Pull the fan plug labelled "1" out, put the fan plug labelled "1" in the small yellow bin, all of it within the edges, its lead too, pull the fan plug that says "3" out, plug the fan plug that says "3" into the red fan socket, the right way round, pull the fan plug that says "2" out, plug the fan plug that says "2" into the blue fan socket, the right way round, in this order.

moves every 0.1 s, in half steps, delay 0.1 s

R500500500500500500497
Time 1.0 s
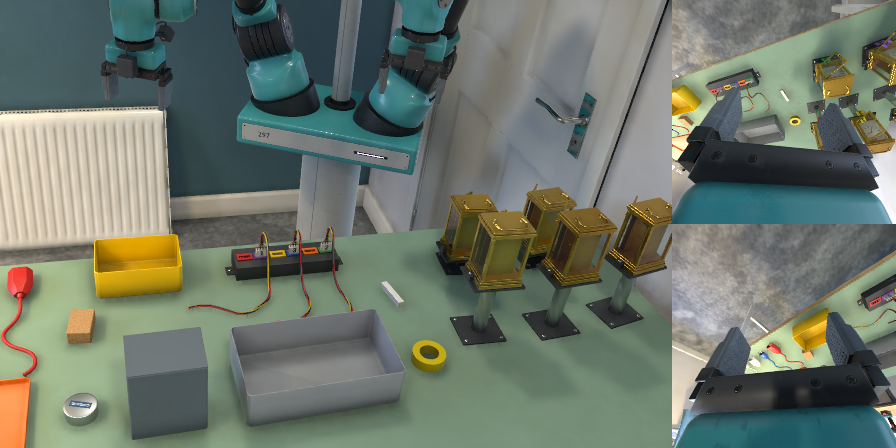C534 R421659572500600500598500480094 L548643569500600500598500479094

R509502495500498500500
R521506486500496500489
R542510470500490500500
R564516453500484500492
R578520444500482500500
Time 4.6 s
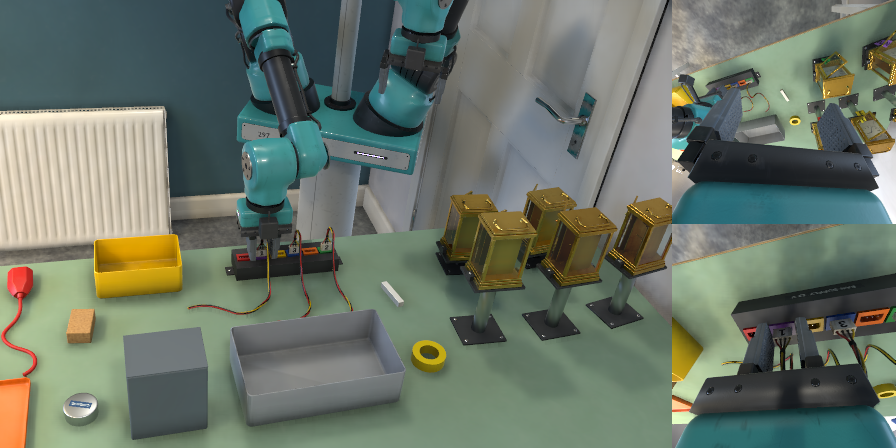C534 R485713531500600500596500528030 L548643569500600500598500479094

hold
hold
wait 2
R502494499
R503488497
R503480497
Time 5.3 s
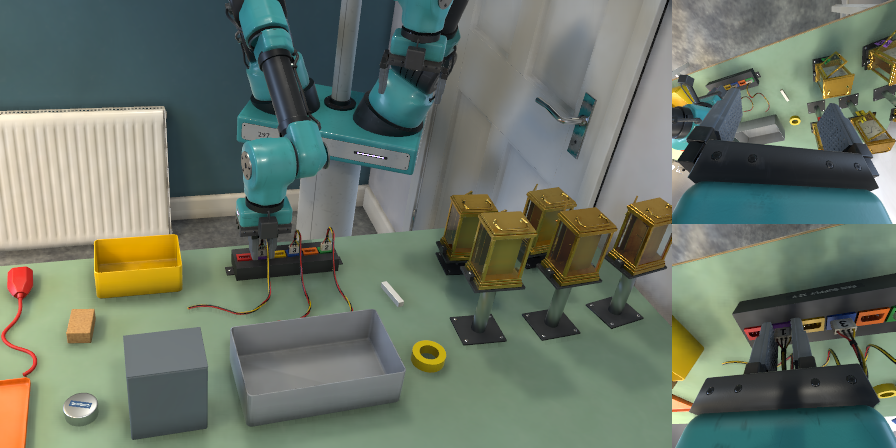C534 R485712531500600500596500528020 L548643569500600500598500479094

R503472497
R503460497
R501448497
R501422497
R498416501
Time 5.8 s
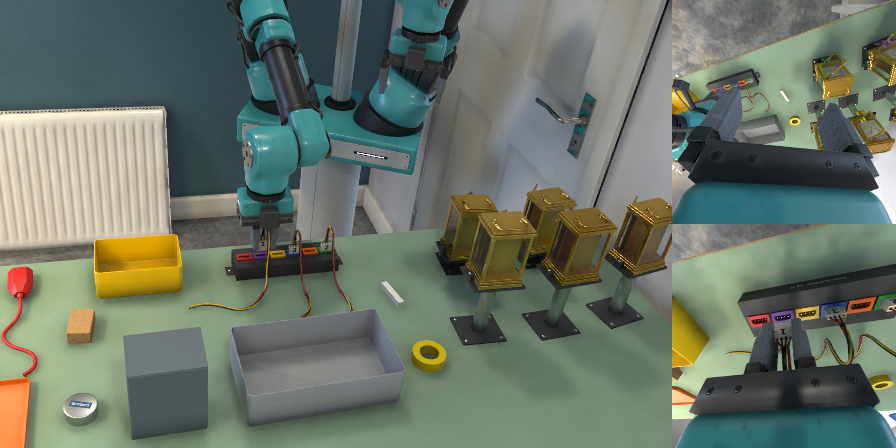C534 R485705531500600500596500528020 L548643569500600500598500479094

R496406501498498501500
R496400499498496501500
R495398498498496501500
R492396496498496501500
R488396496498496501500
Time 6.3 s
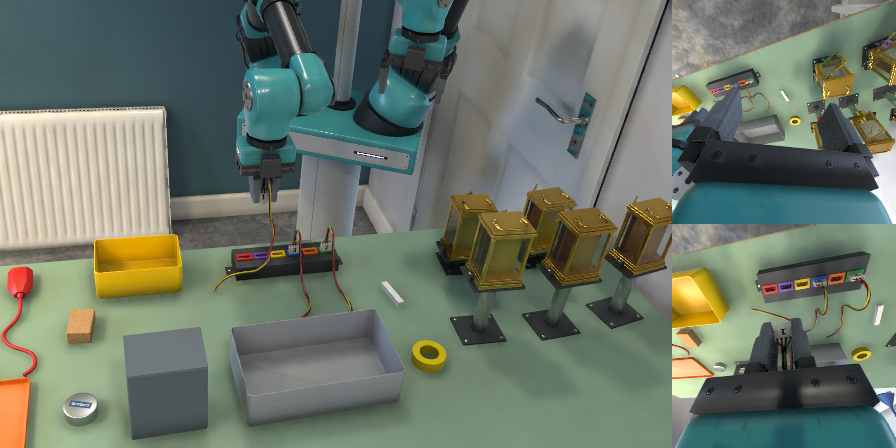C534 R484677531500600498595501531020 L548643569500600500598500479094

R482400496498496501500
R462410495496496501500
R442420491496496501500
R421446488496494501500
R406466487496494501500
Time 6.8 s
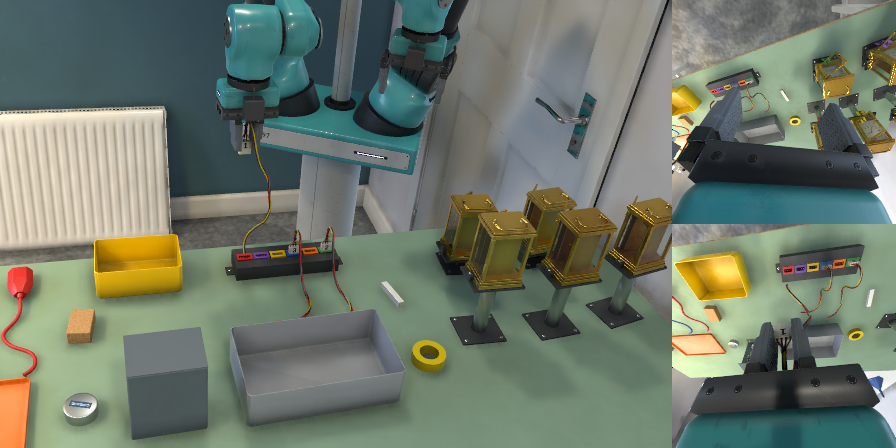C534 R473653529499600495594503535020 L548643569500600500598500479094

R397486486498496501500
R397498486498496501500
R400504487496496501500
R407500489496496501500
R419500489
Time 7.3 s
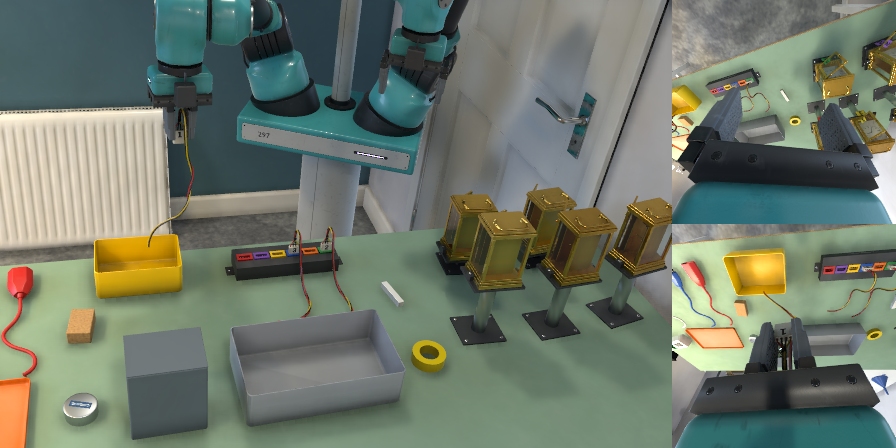C534 R446650526499600492592504539020 L548643569500600500598500479094

R430502489499498503500
R446502492
R457502494498498501500
R471500496
R482500498
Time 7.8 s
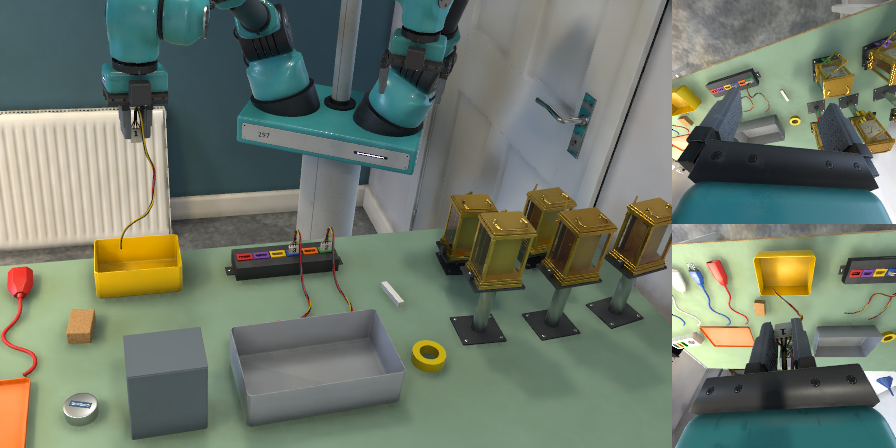C534 R429650524498600490591506541020 L548643569500600500598500479094

hold
hold
R500500500
hold
hold
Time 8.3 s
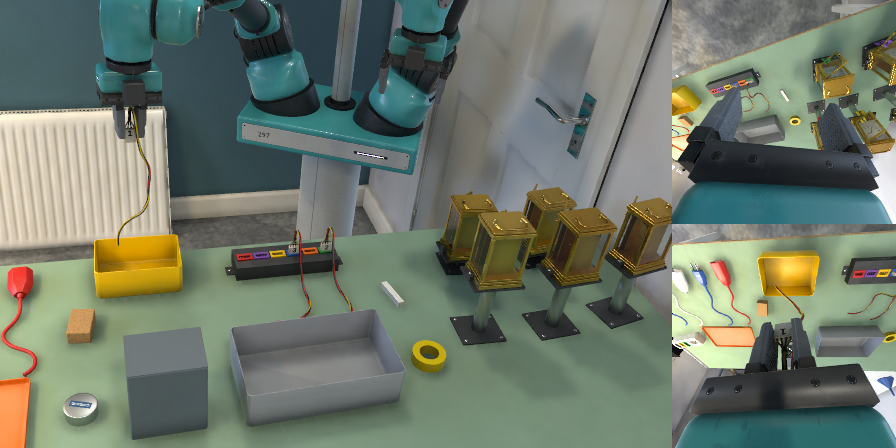C534 R428650524498600490591506541020 L548643569500600500598500479094

hold
hold
hold
hold
hold
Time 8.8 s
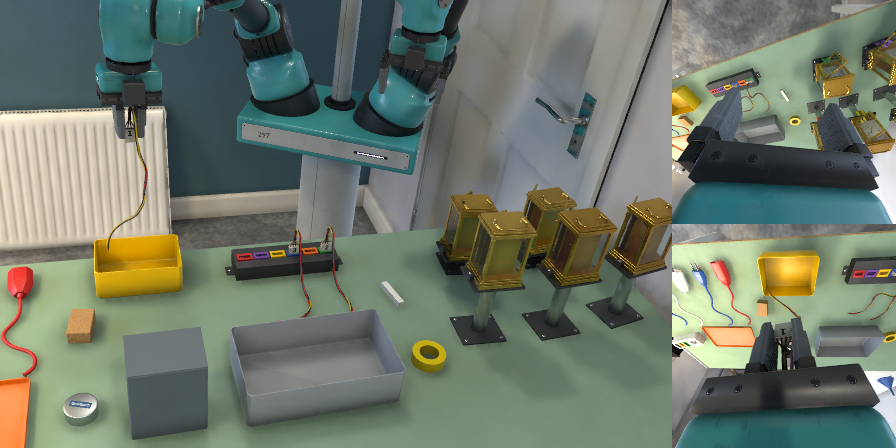C534 R428650524498600490591506541020 L548643569500600500598500479094

hold
hold
hold
hold
hold
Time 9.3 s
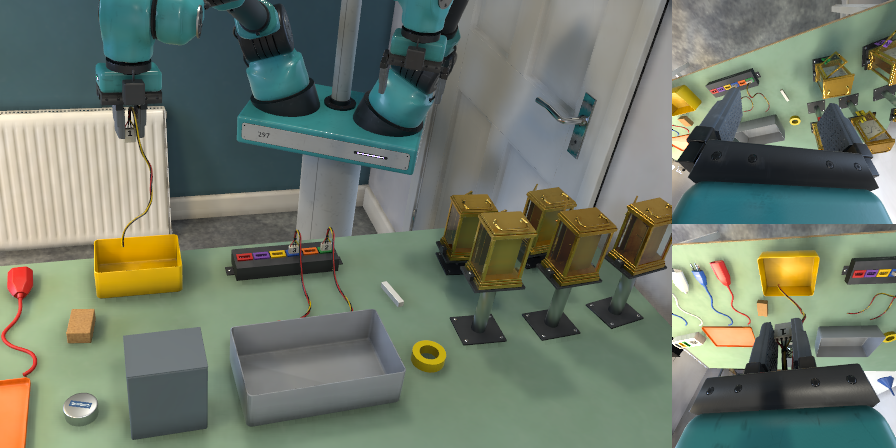C534 R428650524498600490591506541020 L548643569500600500598500479094

hold
hold
hold
hold
hold
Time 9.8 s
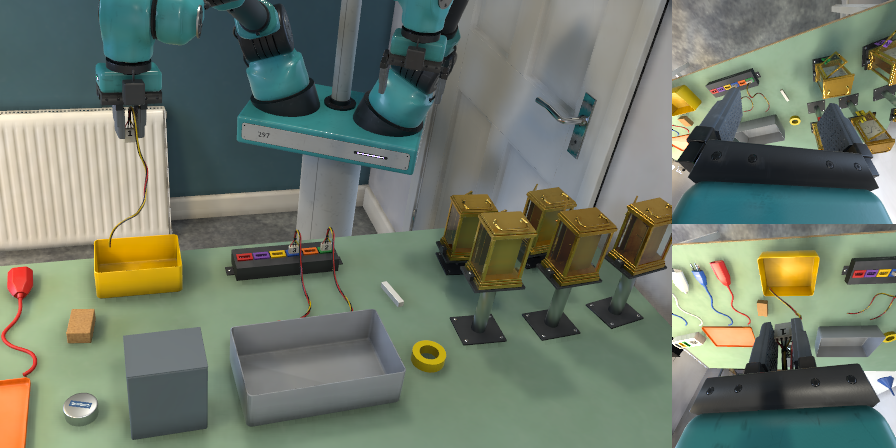C534 R428650524498600490591506541020 L548643569500600500598500479094

hold
hold
R504516501504500501500
R510534503508500499500
R504554501512500498500
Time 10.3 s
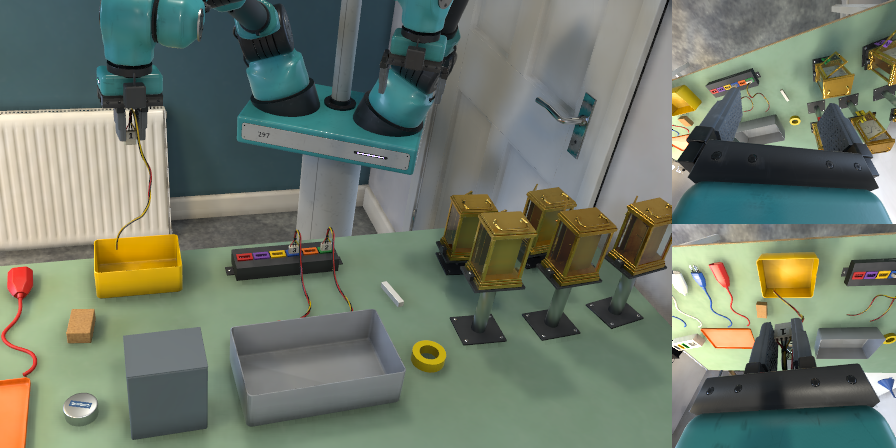C534 R429653524498600493591505541020 L548643569500600500598500479094

R494564500511502496500
R482574496508502497500
R475576494503502497500
R484582497502502493500
R496588499503502490500
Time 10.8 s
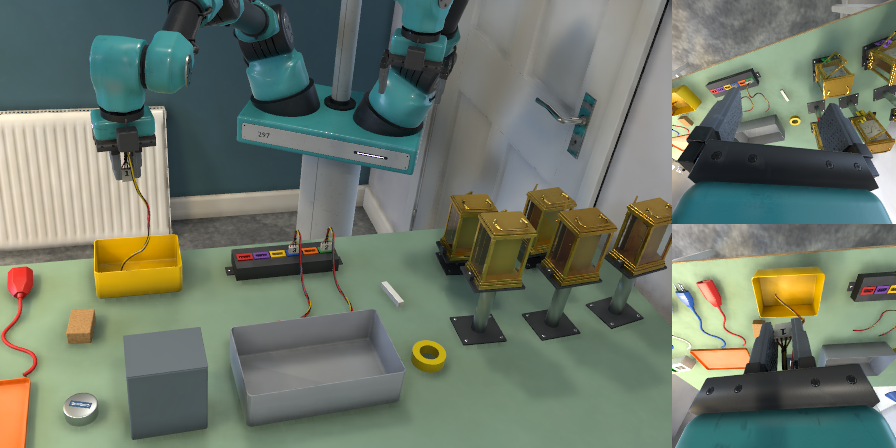C534 R425672524502600500592499539020 L548643569500600500598500479094

R504590501502502489500
R509592501502504487500
R519584495500506483500
R531576487499506479500
R539572479500506477500
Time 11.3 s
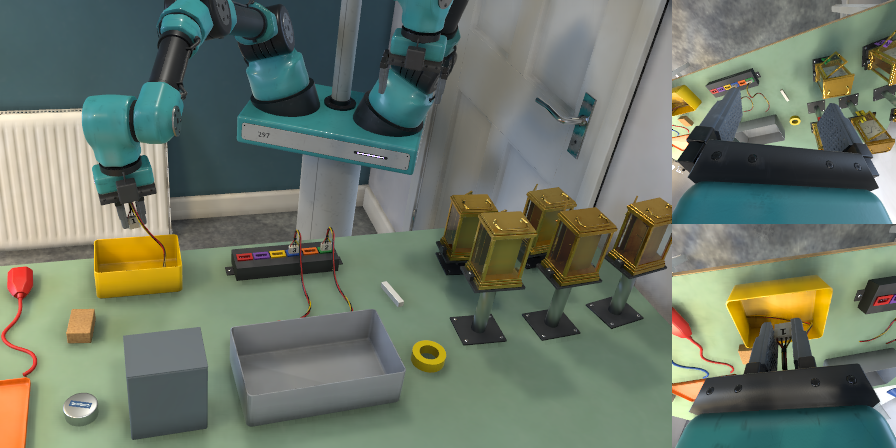C534 R429696523515599501592486536020 L548643569500600500598500479094

R542562474501508474500
R538560476503508473500
R528552483502506476500
R516544492503506480500
R506530498503504484500
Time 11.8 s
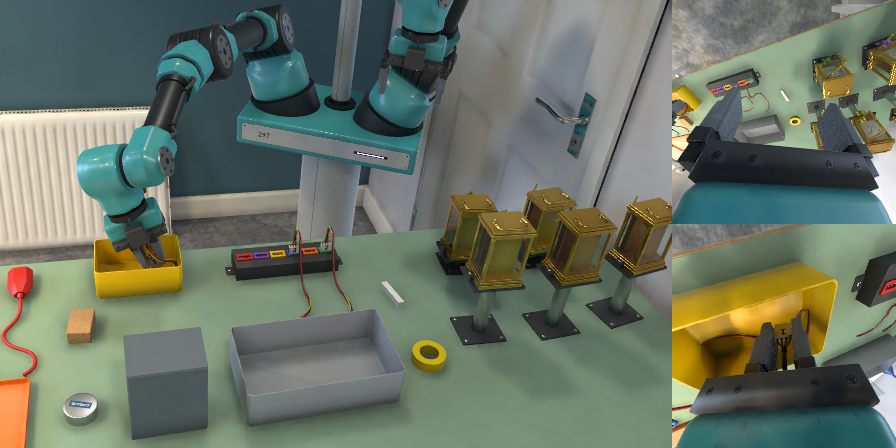C534 R438712517537593500588464530020 L548643569500600500598500479094

R502518499
R500506500501500497500
hold
hold
R500498500500500500514
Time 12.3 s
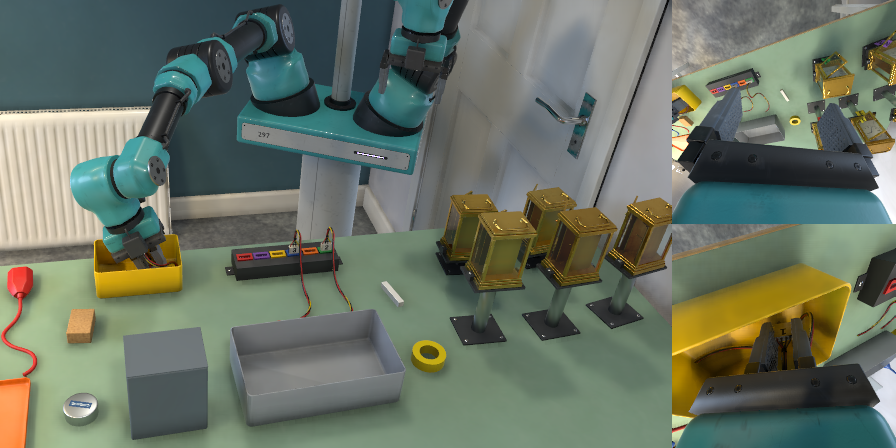C534 R438716517542591501587459528020 L548643569500600500598500479094

hold
R500500500
hold
R498498501498500501512
R490490497495500504500
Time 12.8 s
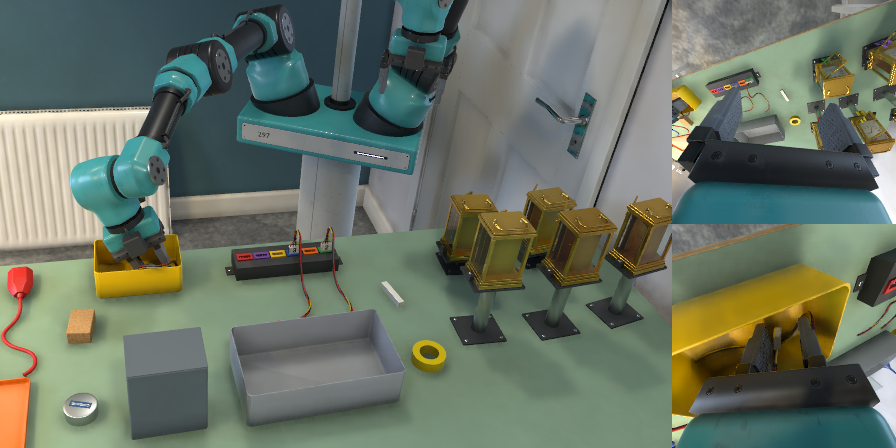C534 R438716517542591501587459528038 L548643569500600500598500479094

R483480495493502509517
R480468492492502518500
R476456494492502524500
R482454496498502529500
R489456500503502531500
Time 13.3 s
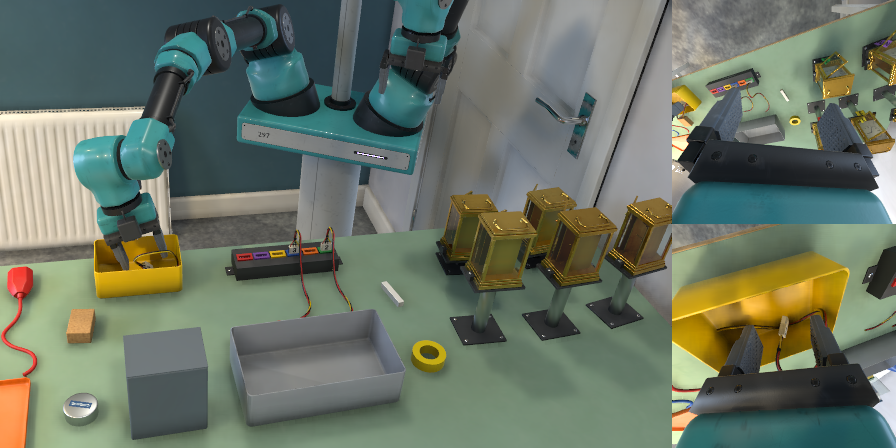C534 R433707516528596495592474529059 L548643569500600500598500479094

R494456502505502532500
R494458502507502531500
R494466502504502524500
R496478501504502516500
R498488501501502508500
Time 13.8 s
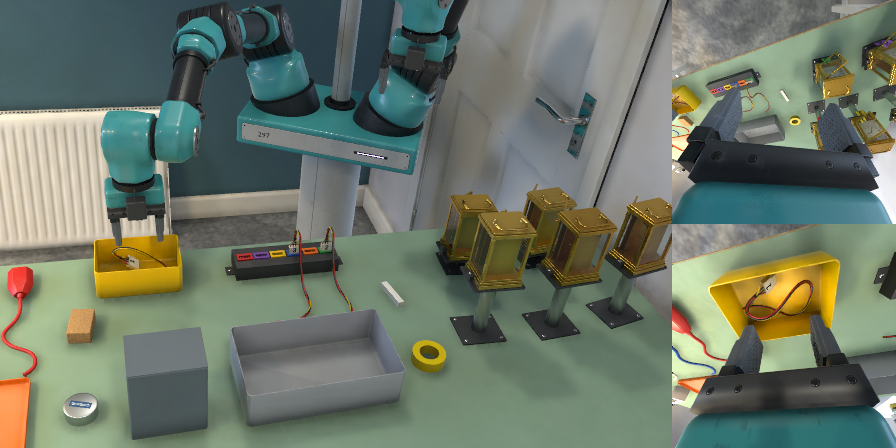C534 R431697516503600499596498527059 L548643569500600500598500479094

hold
hold
hold
hold
hold
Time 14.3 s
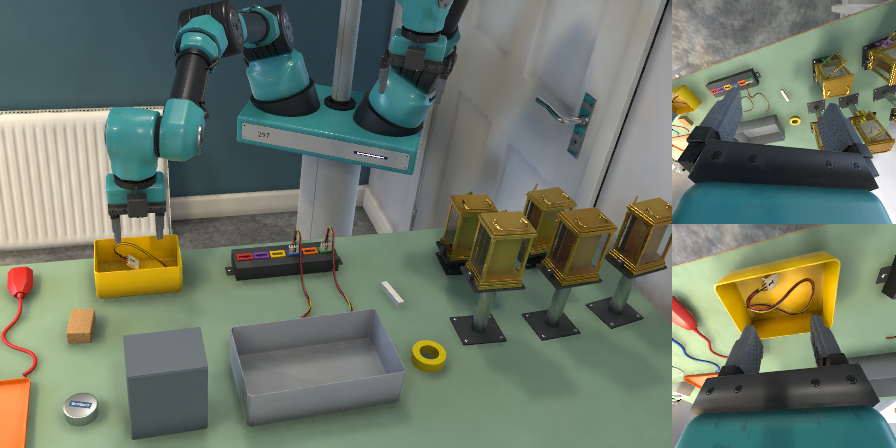C534 R431696516500600500597500526059 L548643569500600500598500479094

hold
hold
hold
hold
hold
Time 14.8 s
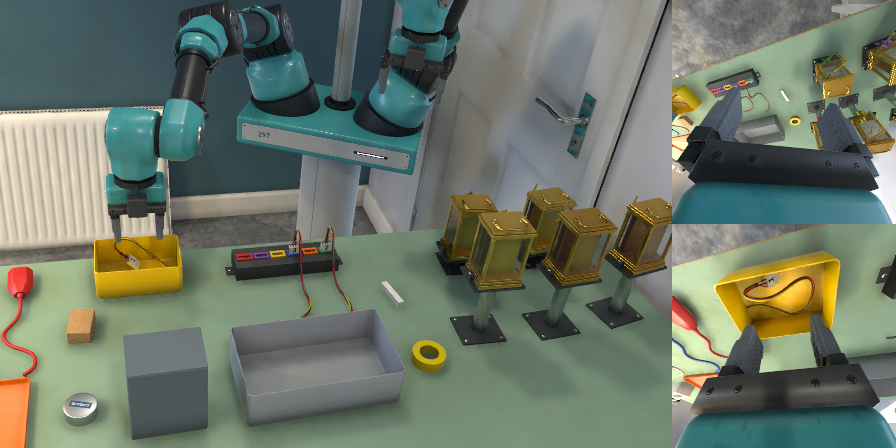C534 R431696516500600500597500526059 L548643569500600500598500479094

hold
hold
hold
hold
hold
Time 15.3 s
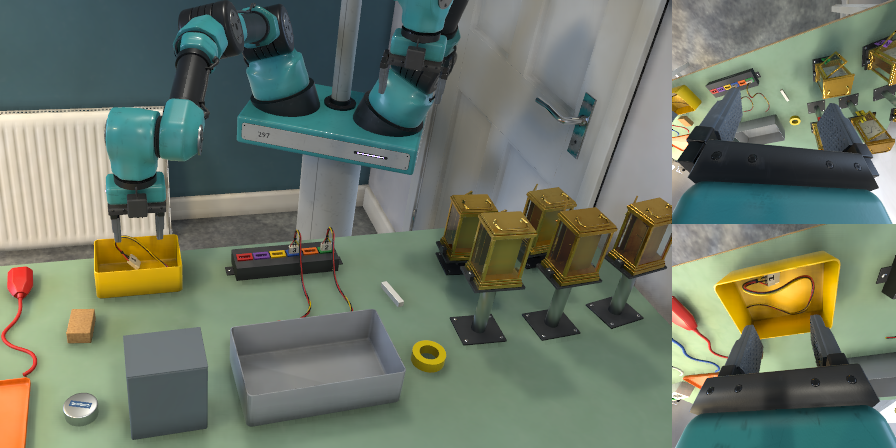C534 R431696516500600500597500526059 L548643569500600500598500479094

hold
hold
hold
hold
hold
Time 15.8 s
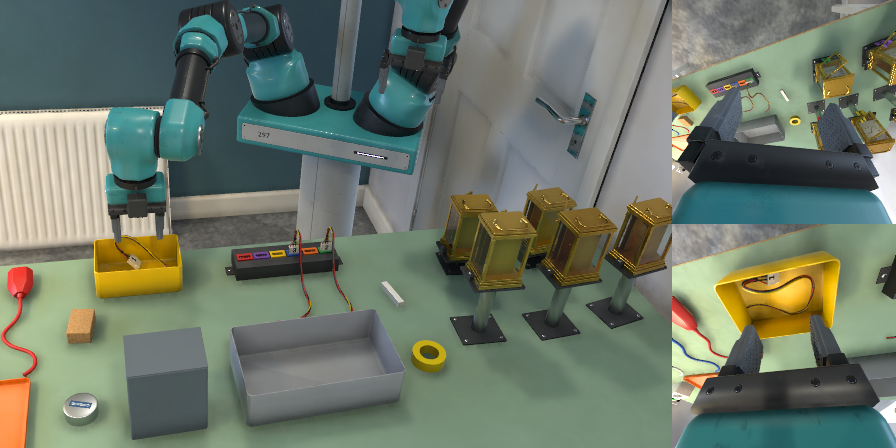C534 R431696516500600500597500526059 L548643569500600500598500479094

hold
R496502506501500502493
R491504512501500502484
R488504515
R488504515499500498486
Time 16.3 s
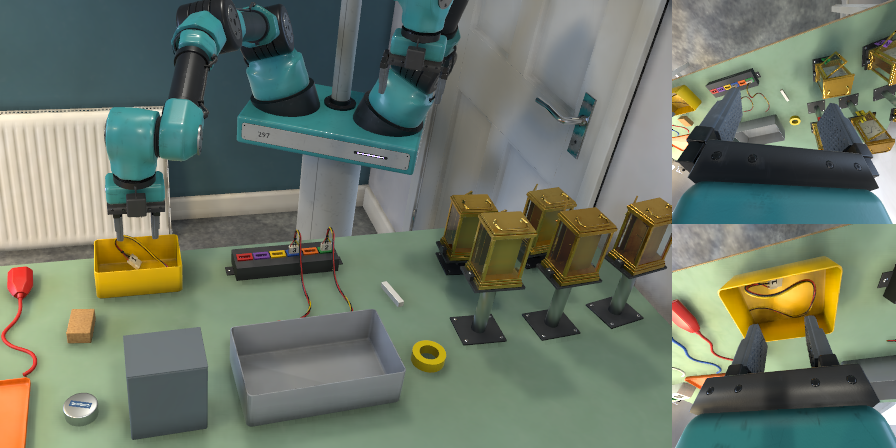C534 R430697518500600500597501526044 L548643569500600500598500479094

R488506515
R488506515500500500490
R489506517
R489506517500500500490
R488504515
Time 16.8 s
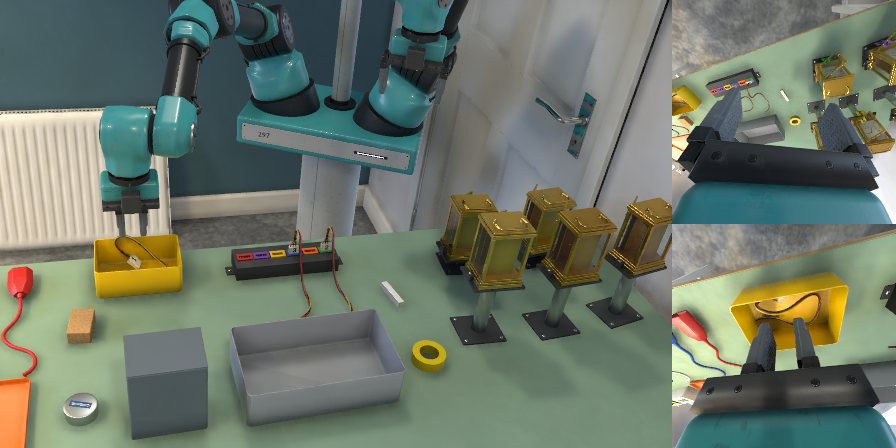C534 R427698522500600500597500526021 L548643569500600500598500479094

R488506515500500500491
R486508516
R487510511
R495520491496500501500
R502530471494500502500
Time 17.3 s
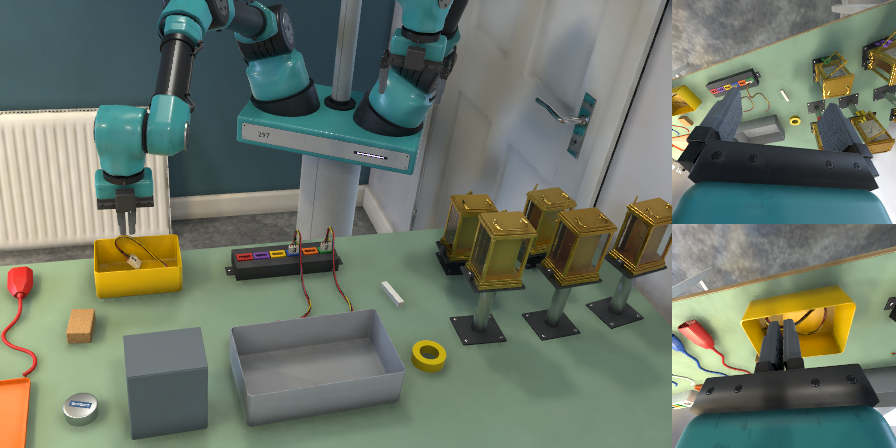C534 R424701525500600499597500526004 L548643569500600500598500479094

R508534459492500501500
R508532457492500501500
R508534457492500501505
R508532459492500503500
R511510471
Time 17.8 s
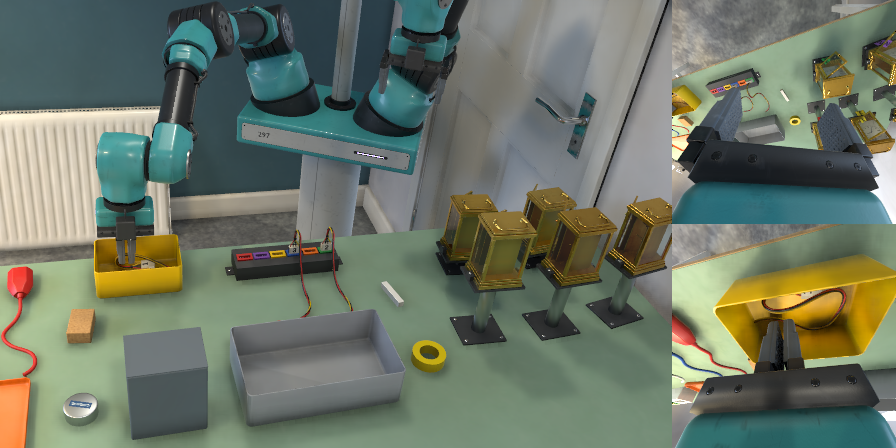C534 R425710514499600492597503526009 L548643569500600500598500479094

R514484486500500500514
R517454507506500498500
R521434522512500498512
R517436524512500498500
R512458517510500498500
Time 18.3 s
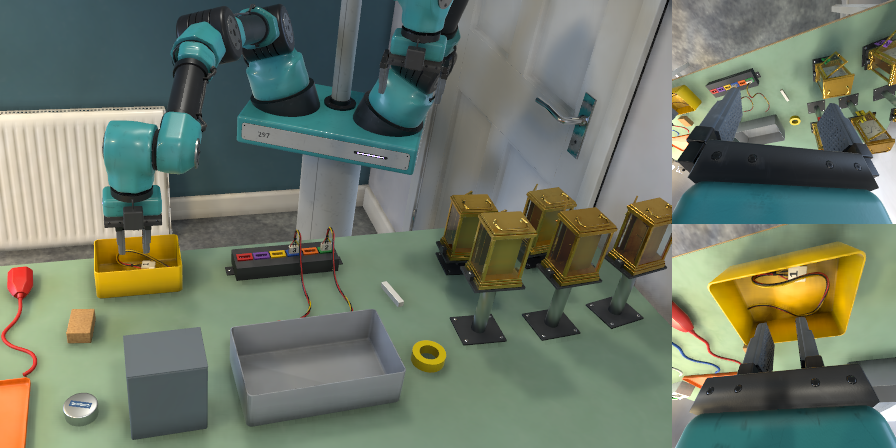C534 R430700514499600497597502526030 L548643569500600500598500479094

R505478509
hold
hold
hold
R515500505
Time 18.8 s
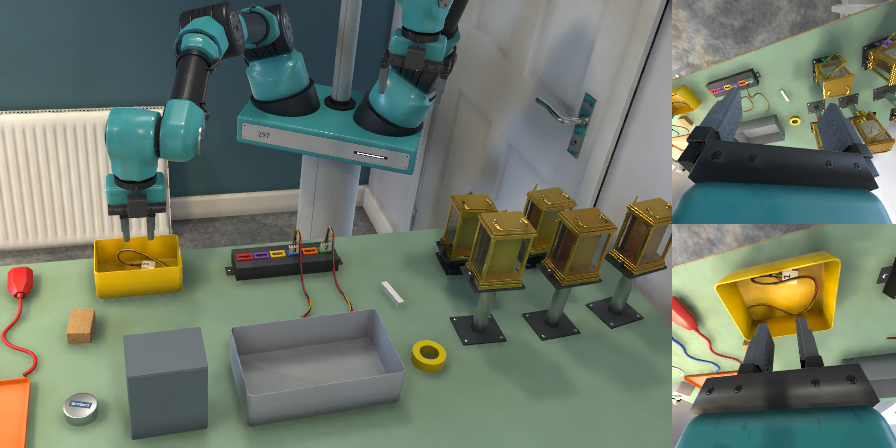C534 R431696516500600500597500526030 L548643569500600500598500479094

R534498511500500500503
R562492518
R581490524500498500503
R593490528
R598492528
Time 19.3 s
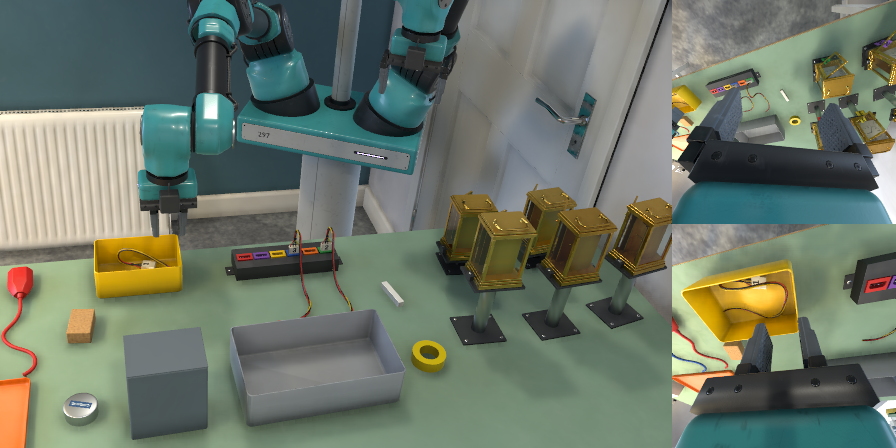C534 R446695520500600500596500527034 L548643569500600500598500479094

R600490530
R598490530499500498503
R598490528
R597490527500498500500
R598492528
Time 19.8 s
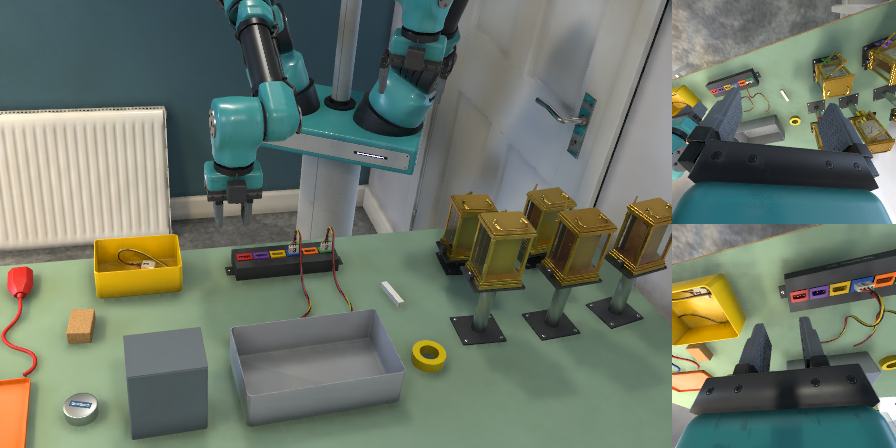C534 R474692528500600499596500527037 L548643569500600500598500479094

R598494528
R593504528
R584518525
R557546517
R527572509502498499497
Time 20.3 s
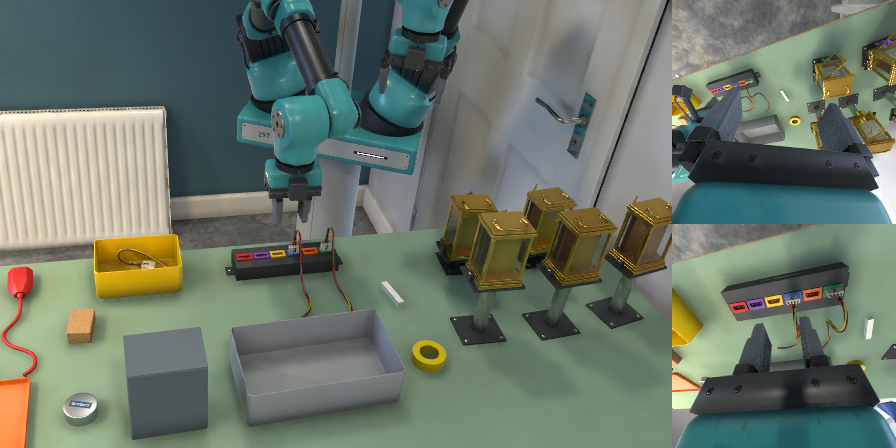C534 R499694535500600499596501527037 L548643569500600500598500479094

R508578504
R503568501499500498496
R500548500
R500528500500500500500
R500514500
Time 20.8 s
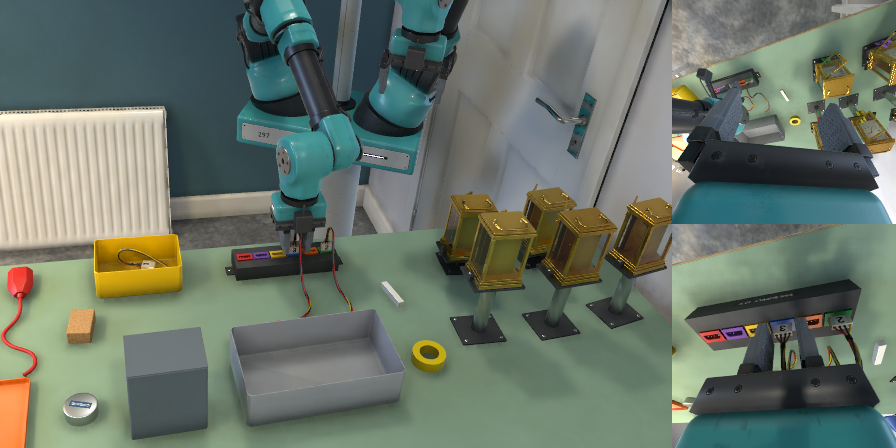C534 R501711535500600500596500528030 L548643569500600500598500479094

hold
hold
R500498500500500500470
hold
hold
hold
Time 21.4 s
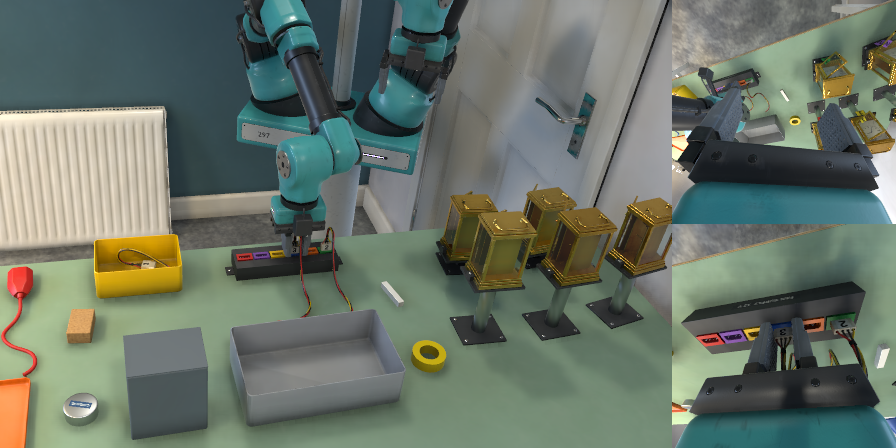C534 R500712535500600500596500528020 L548643569500600500598500479094

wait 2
R502494499
R502488499
R501480497
R501470497
R502458499
R497450497
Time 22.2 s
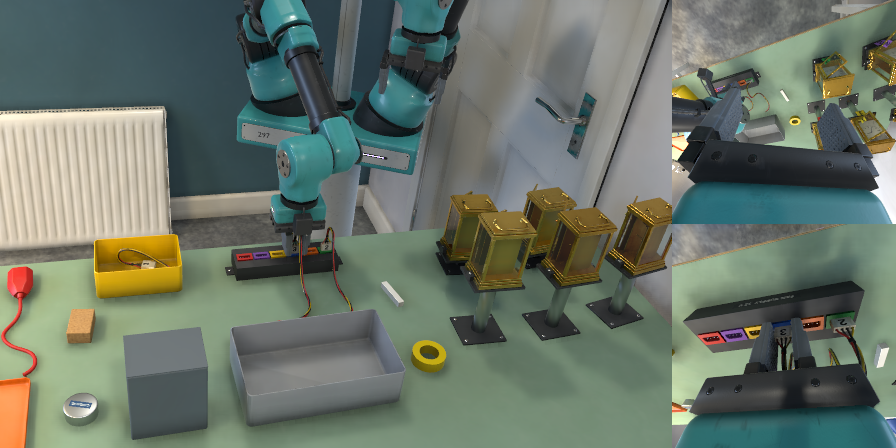C534 R500711535500600501596500528020 L548643569500600500598500479094

R476456492
R451474488
R432484482
R422500477
R423514477
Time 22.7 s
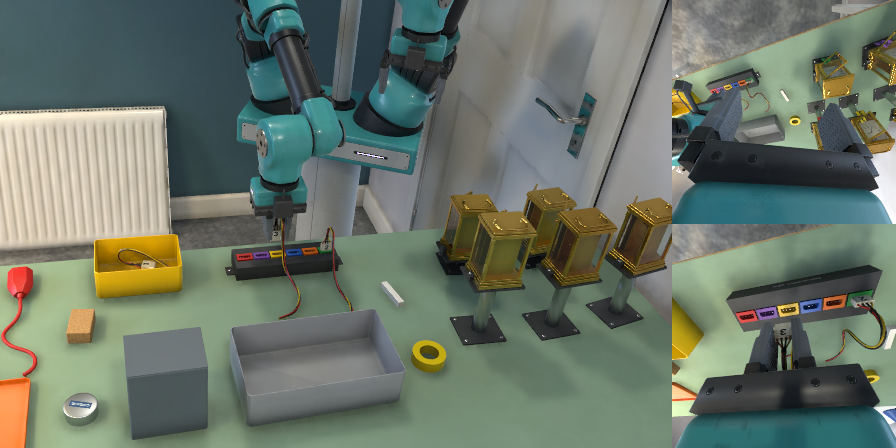C534 R489702532500600500596500528020 L548643569500600500598500479094

R436522481
R462528490
R489530498
R500520500
R500510500
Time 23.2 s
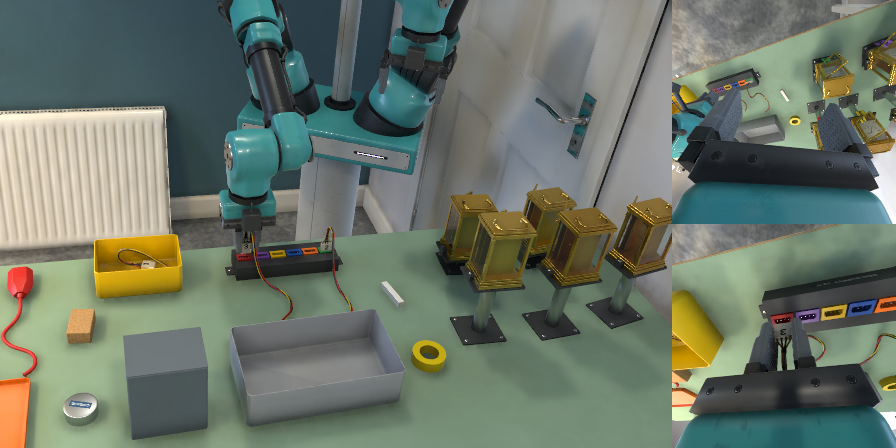C534 R477708529500600500596500528020 L548643569500600500598500479094

hold
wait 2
R500502500
R499506498
R499512498
R500512500
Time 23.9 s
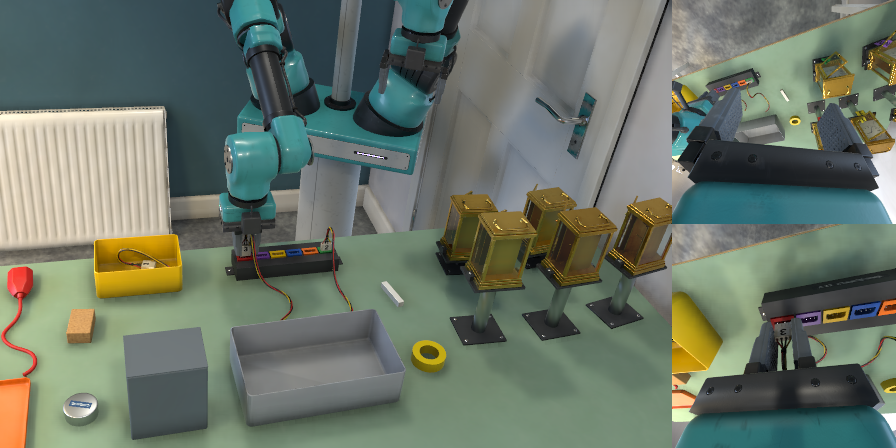C534 R477709529500600500596500528020 L548643569500600500598500479094

R501508502
hold
hold
R501512502
R501518502
R501522504
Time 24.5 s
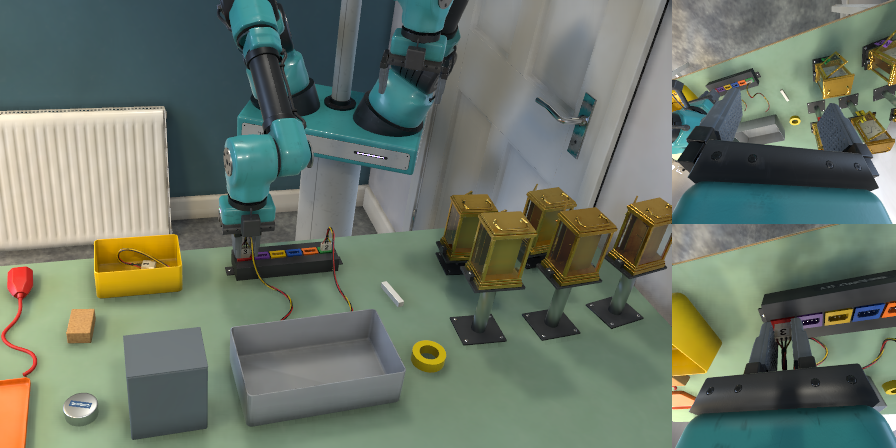C534 R477711529500600500596500528020 L548643569500600500598500479094

R501526504
R501532504
R501536504
hold
hold
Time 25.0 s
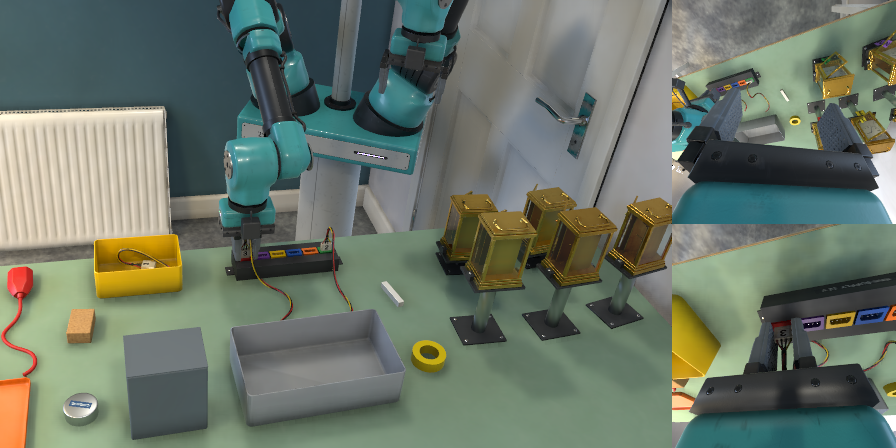C534 R477712529500600499596501528020 L548642569500600500598500479094

R501516502
R501506502
R501500502
R501494502
hold
R501492502
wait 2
R501496502500500500514
R501496502500500500515
R501484502
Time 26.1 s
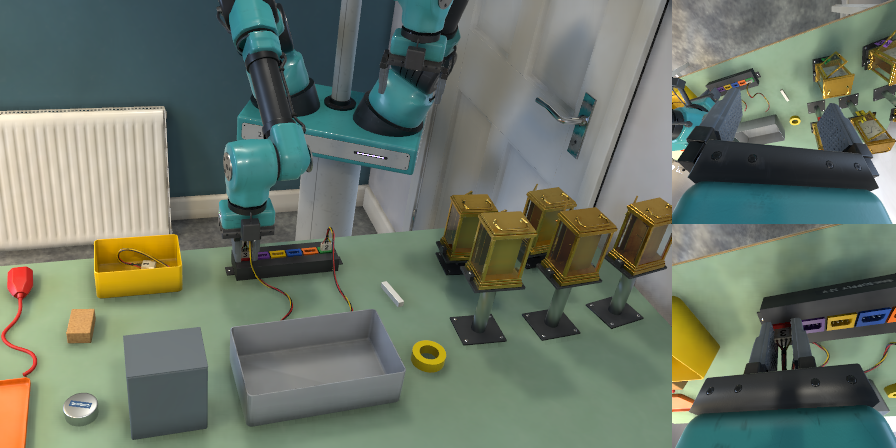C534 R477713529500600499596500528020 L548643569500600500598500479094

R502466499502500499509
R501438497
R504418499
R522414507
R546428515
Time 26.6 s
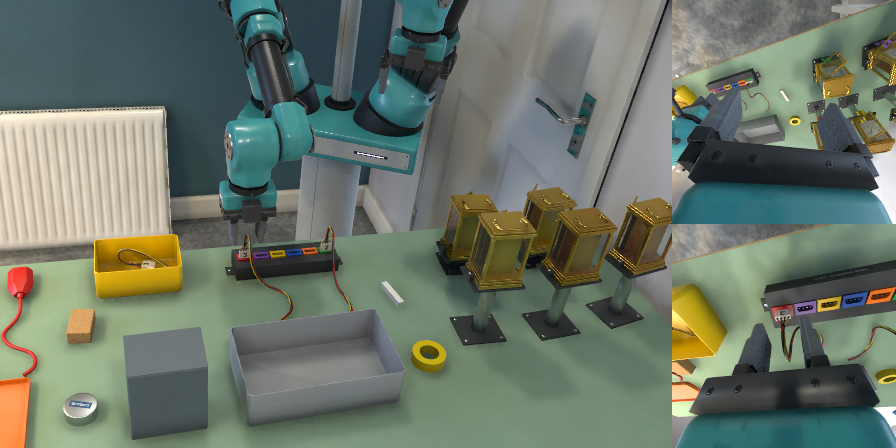C534 R478700529500600500596500528037 L548643569500600500598500479094

R574456522
R589486527500500500503
R596498529
R596502529
R591512527
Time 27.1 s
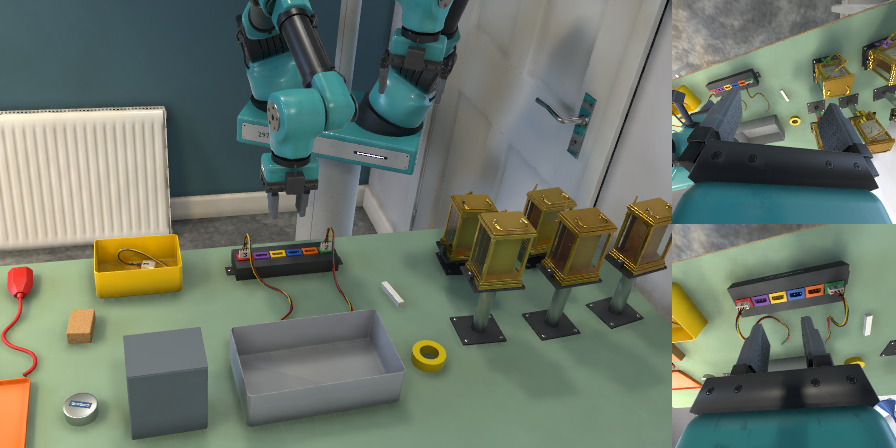C534 R498690535500600500596500528040 L548643569500600500598500479094

R582528526500500500497
R555554516
R524574508500500500496
R505576502
R503568501500500500496
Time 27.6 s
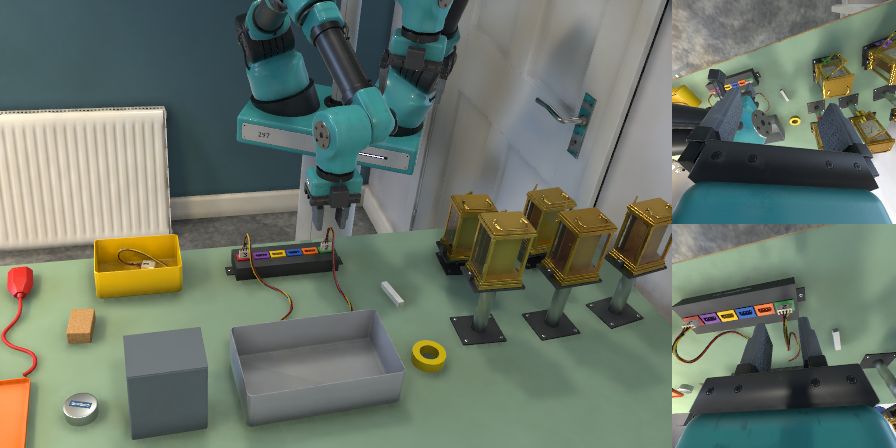C534 R516701540500600500596500528034 L548643569500600500598500479094

R500548500
R498528501
R498512501
hold
hold
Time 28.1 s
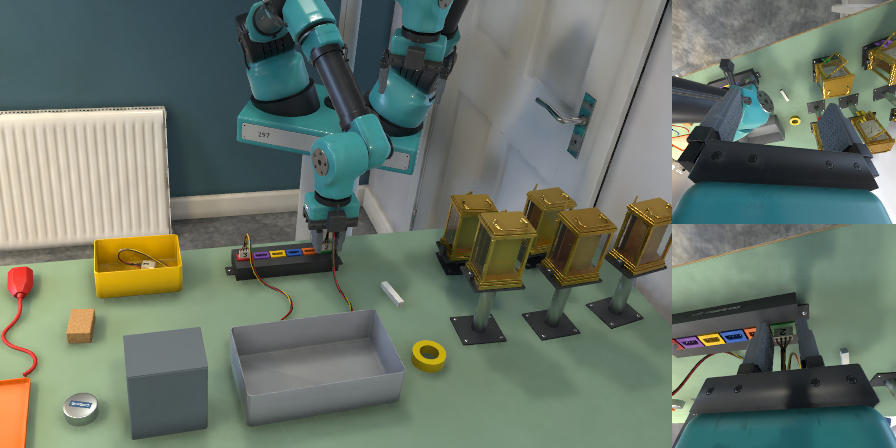C534 R516712540500600500596500528030 L548643569500600500598500479094

R500500500500500500470
hold
hold
hold
hold
hold
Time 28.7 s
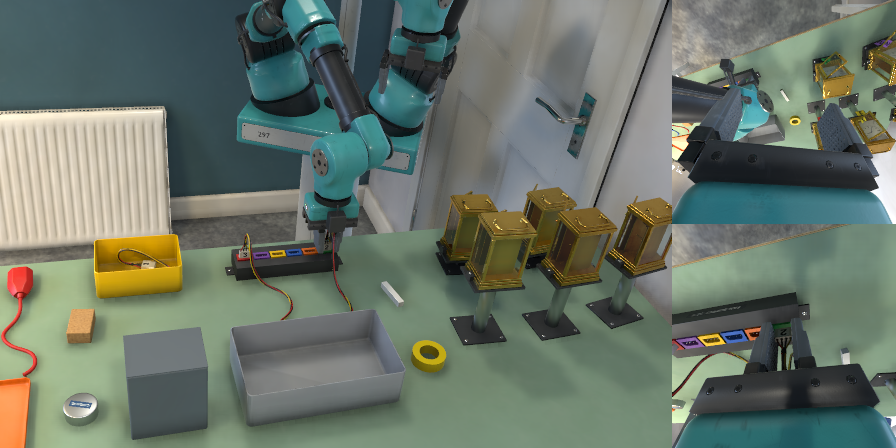C534 R516712540500600500596500528020 L548643569500600500598500479094

R502496499
R501490497
R501484497
R501476497
R501468497
R501462497
R494450496
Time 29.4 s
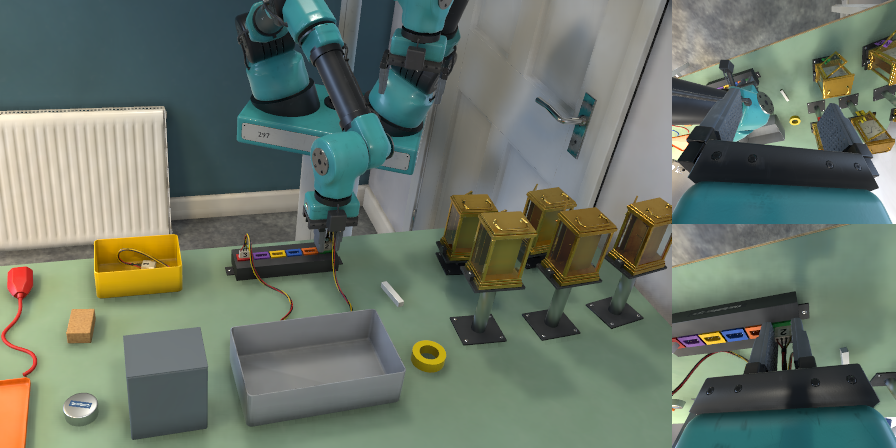C534 R516711540499600500596500528021 L548643569500600500598500479094

R482452496
R456476490
R436496483
R438514482
R455526489
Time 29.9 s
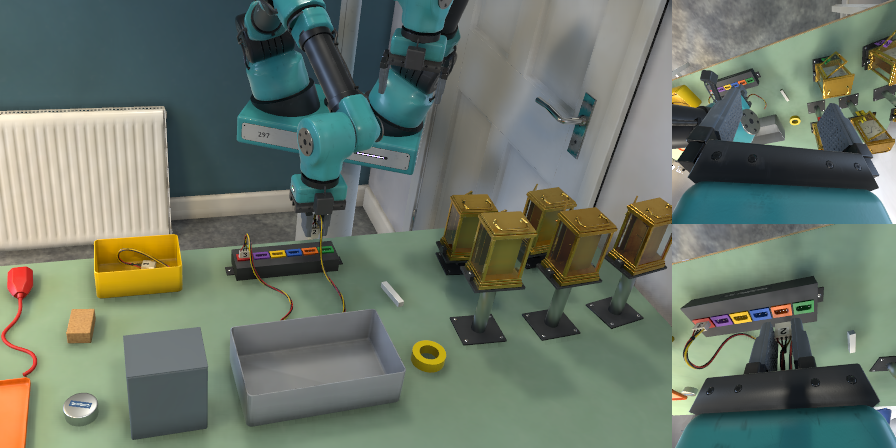C534 R507702537500600500596500528020 L548643569500600500598500479094

R475530494500500500500
R490526497
R500516500
R500508500
hold
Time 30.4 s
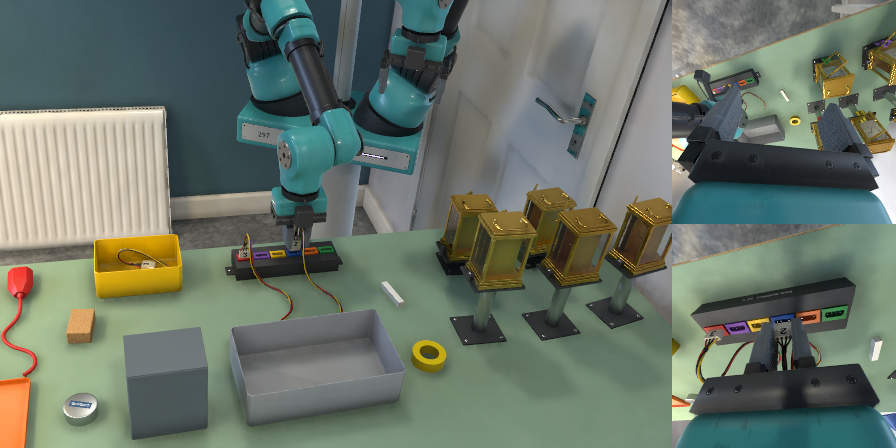C534 R501708536500600500596500528020 L548643569500600500598500479094

R500502500
hold
hold
R500502500497500499500
R500504500496500499500
R500508500
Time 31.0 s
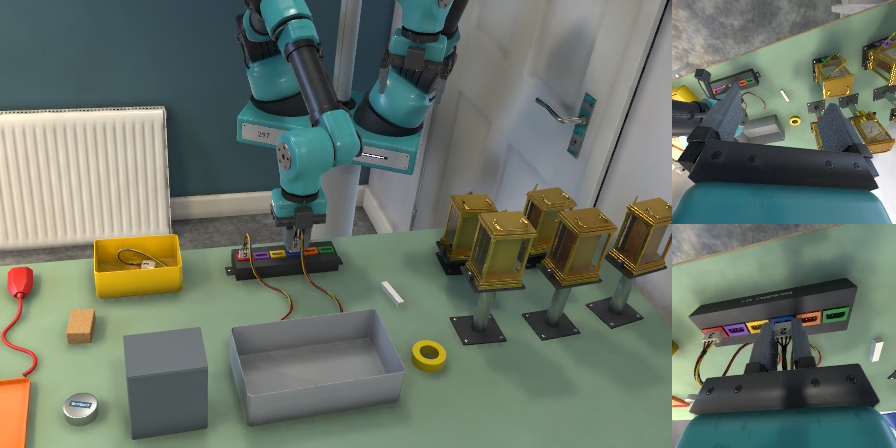C534 R500709536500600499596500528020 L548643569500600500598500479094

R500510500
hold
hold
R501512502
R501520502
R501524504
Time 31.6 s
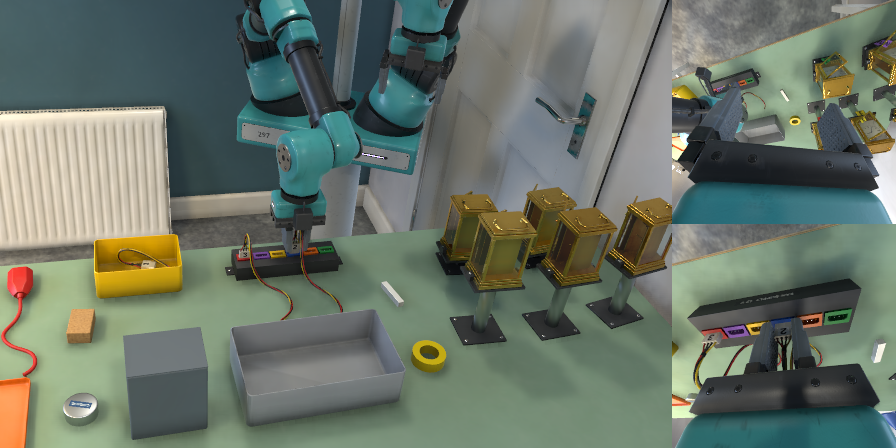C534 R500710536500600498596501528020 L548643569500600500598500479094

R501528504
R501534504
R501536504
R499534504
R499530504
